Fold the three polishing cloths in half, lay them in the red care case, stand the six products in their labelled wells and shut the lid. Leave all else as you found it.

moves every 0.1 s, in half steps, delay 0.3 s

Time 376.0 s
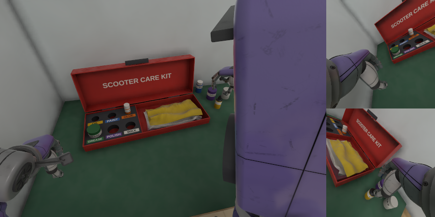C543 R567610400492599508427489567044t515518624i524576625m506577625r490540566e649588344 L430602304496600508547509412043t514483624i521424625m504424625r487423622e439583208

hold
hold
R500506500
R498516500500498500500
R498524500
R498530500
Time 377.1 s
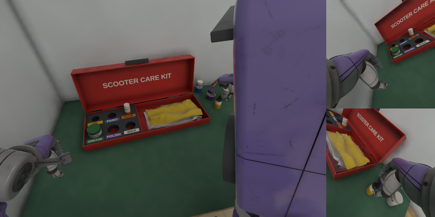C543 R568619401491599508427488567044t515518624i524576625m506577625r490540566e651589341 L430602304496600508547509412043t514483624i521424625m504424625r487423622e438583208

R500516500
R500508500
hold
hold
R500500500t500505500i500495500m500495500
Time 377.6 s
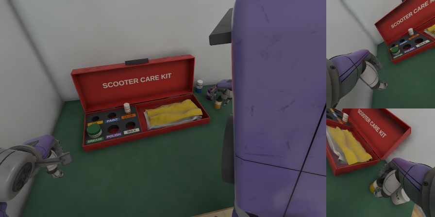C543 R568626401491599508427488567044t515518624i524576625m506577625r490540566e652590340 L430602304496600508547509412043t514483624i521424625m504424625r487423622e438583208

hold
Rt500505500i500495500m500495500
Rt500504500i500495500m500495500
Rt500504500i500495500m500495500
Rt500504500i500495500m500495500
Rt500504500i500494500m500495500
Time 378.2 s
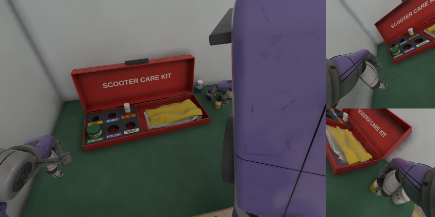C543 R568626401491599508427488567034t515522624i524571626m506572625r490540566e652590340 L430602304496600508547509412043t514483624i521424625m504424625r487423622e438583208

Rt500499500i500499500m500498500
Rt500507499i500497499m500498499
Rt501514497i499495498m500496498r500500497
Rt502519495i499492498m500493497
Rr500500497
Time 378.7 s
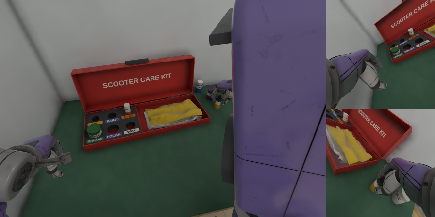C543 R568626401491599508427488567026t515525625i524565626m506566626r490540566e652590340 L430602304496600508547509412043t514483624i521424625m504424625r487423622e438583208

Rt501518495i499490497m500491497r500500497
Rt501517495
Rr500500497
hold
Rr500501497
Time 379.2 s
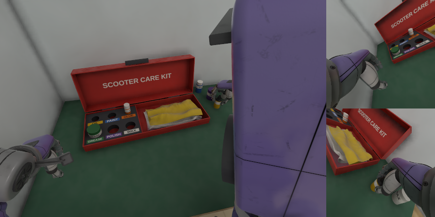C543 R568626401491599508427488567023t515527624i524565626m506566625r490540562e652590340 L430602304496600508547509412043t514483624i521424625m504424625r487423622e438583208

hold
hold
R500484500t502518495r500501499
R498464498
R493444493
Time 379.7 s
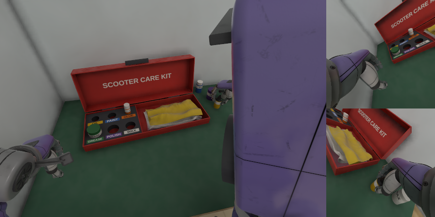C543 R568626401491599508427488567023t515527624i524564625m507565625r490541557e652590340 L430602304496600508547509412043t514483624i521424625m504424625r487423622e438583208

R486436486
R472438478
R457448473
R446464470
R437472472500498500500
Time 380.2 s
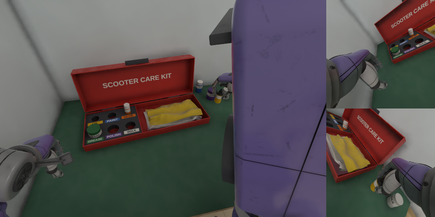C543 R566615399490599508427488567023t515527624i524564625m507565625r490542556e651589341 L430602304496600508547509412043t514483624i521424625m504424625r487423622e438583208

R431482475e457486544
R429486475500496500500e455480544
R429490477502496500500
R429494477502496500500
R429496477500496500500
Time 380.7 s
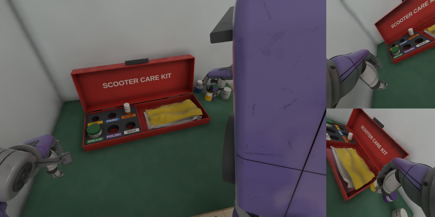C543 R552607392491599508426488566023t515527624i524564625m507565625r490542556e642587351 L430601304496600508547509412043t514483624i521424625m504424625r487423622e438583208

R429496475
R427496477500496500500t503518495r500501499
R427496477
R429498477500496500500
R430498479
